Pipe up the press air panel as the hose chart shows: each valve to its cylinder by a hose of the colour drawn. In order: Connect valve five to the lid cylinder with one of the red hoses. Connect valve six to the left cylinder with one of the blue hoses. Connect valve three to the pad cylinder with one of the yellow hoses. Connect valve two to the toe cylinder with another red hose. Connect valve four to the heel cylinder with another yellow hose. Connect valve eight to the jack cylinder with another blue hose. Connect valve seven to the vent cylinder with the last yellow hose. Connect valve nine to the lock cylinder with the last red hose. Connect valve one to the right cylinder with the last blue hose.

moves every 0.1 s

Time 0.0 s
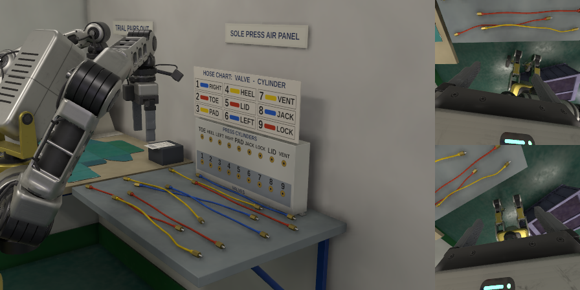C514 R459568546500600500540500408110e448530477 L417564617500600500539500408110e350535623

hold
R500498500 L500498500
R500494500e500494500 L500494500e500494500
R500488500e500487500 L500488500e500487500
R500482500e500481500 L500482500e500481500
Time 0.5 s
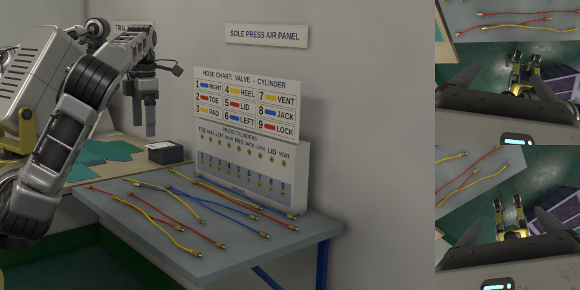C514 R459564546500600500540500408110e448527477 L417560617500600500539500408110e350532623

R500478500e500479500 L500478500e500479500
R500473500e499478501 L500473500e501477499
R500475500e500478501 L500475500e501478499
R500477500e500479501 L500477500e501478499
R500480500e500479500 L500480500e500479500
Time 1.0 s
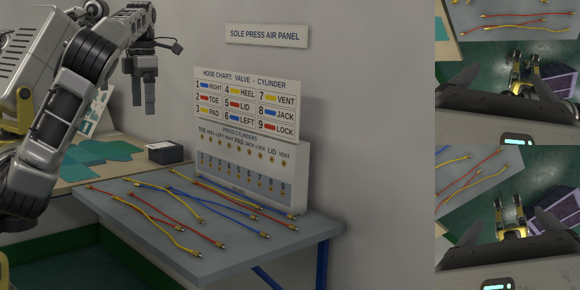C514 R459551546500600500540500408110e447516478 L417547617500600500539500408110e350520622

R500480500e500479500 L500480500e500479500
R500479500e500479500 L500479500e500479500
R500478500e500479500 L500478500e500479500
R500480500e500479500 L500480500e500479501
R500481500e500479500 L500481500e500479501
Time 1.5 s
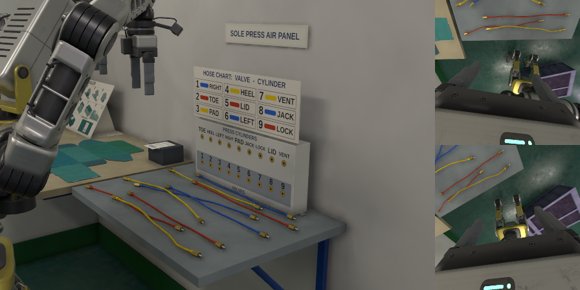C514 R459540546500600500540500408110e447504478 L417536617500600500539500408110e350509622

R500479500e500479500 L500479500e500479500
R500479500e500479500 L500479500e500479500
R500479500e500479500 L500479500e500479500
R500480500e500479500 L500480500e500479500
R500480500e500479500 L500480500e500479500
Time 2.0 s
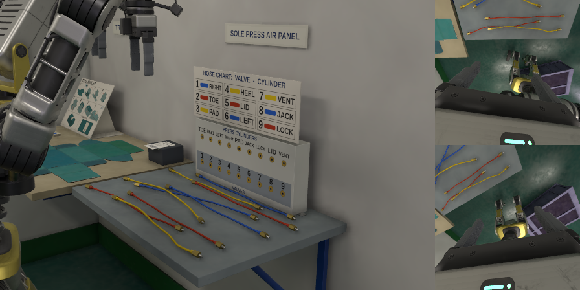C514 R459529546500600500540500408110e447493478 L417525617500600500539500408110e350498622

R500481500e501479499 L500481500e499480501
R500484500e501479498 L500485500e498480502
R500491500e501486499 L500491500e499487502
R500497500 L500496500
hold
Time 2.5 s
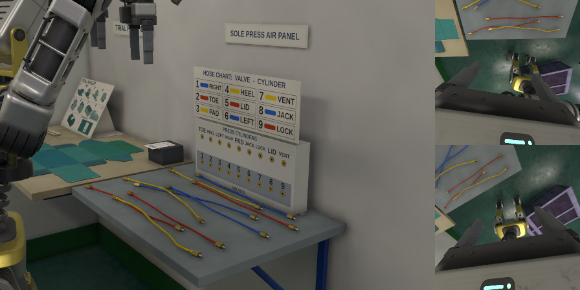C514 R459524546500600500539500408110e448485477 L417520617500600500539500408110e350490623

hold
hold
hold
L499500501
L498501506500498499500
L495503513500494498500
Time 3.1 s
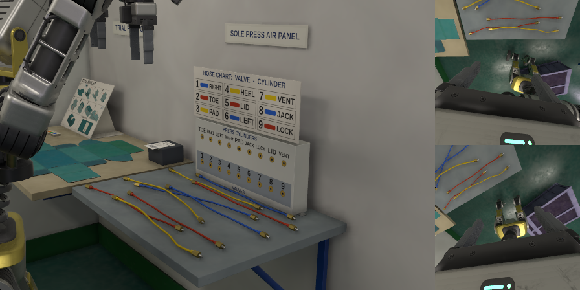C514 R459523546500600500540500408110e448485477 L417520619501600500541500409110e349491623

L492506521500490498500
L489509528500487497500
L486513534499485497500e481516510
L483518539499483497500e479520512
L480525542498481497500e478526515
